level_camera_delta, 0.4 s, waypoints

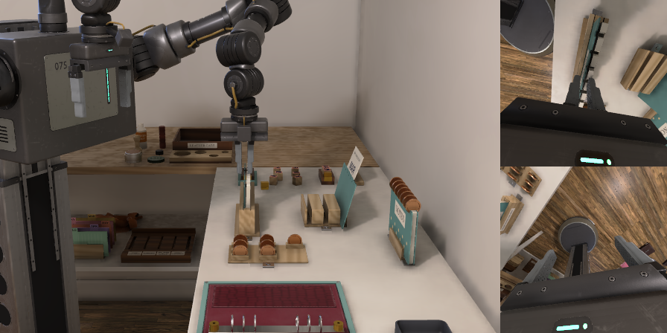R -282 228 1202, 0 100 0, -53 0 -85, 110. L -14 433 1471, 0 100 0, 100 0 0, 14. Camera 570, 0 28 96, 100 0 0

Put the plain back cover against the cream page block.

R500500500 L504487500500500500500
